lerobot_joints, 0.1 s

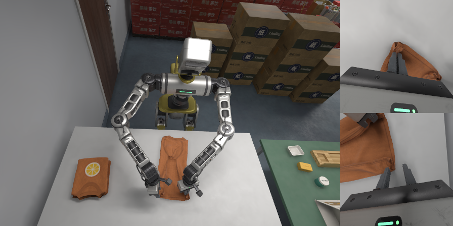R joints 78 30 -86 68 85 -64 -50, 594 -140 888, 22 26 -94, 98 -8 21, 35. L joints 80 1 -105 50 81 -66 73, 581 23 829, 21 4 -98, 33 -94 3, 2. Torso joints 423. Base. Camera 838 -182 1892, -62 9 -78, 2 99 10
{"right_j1.pos": 77.5, "right_j2.pos": 30.1, "right_j3.pos": -86.5, "right_j4.pos": 67.9, "right_j5.pos": 85.3, "right_j6.pos": -64.1, "right_j7.pos": -50.2, "right_grip.pos": 32, "left_j1.pos": 80.3, "left_j2.pos": 1.3, "left_j3.pos": -105.3, "left_j4.pos": 49.5, "left_j5.pos": 81.0, "left_j6.pos": -66.1, "left_j7.pos": 72.7, "left_grip.pos": 2, "t1.pos": 423.1, "forward.pos": 0.0, "left.pos": 0.0, "turn_left.pos": 0.0}

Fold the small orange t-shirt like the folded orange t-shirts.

{"right_j1.pos": 77.4, "right_j2.pos": 30.0, "right_j3.pos": -86.5, "right_j4.pos": 67.9, "right_j5.pos": 85.2, "right_j6.pos": -63.9, "right_j7.pos": -50.2, "right_grip.pos": 32, "left_j1.pos": 82.2, "left_j2.pos": 1.6, "left_j3.pos": -106.3, "left_j4.pos": 51.0, "left_j5.pos": 82.8, "left_j6.pos": -66.5, "left_j7.pos": 73.3, "left_grip.pos": 1, "t1.pos": 424.7, "forward.pos": -0.1, "left.pos": 0.0, "turn_left.pos": 0.0}
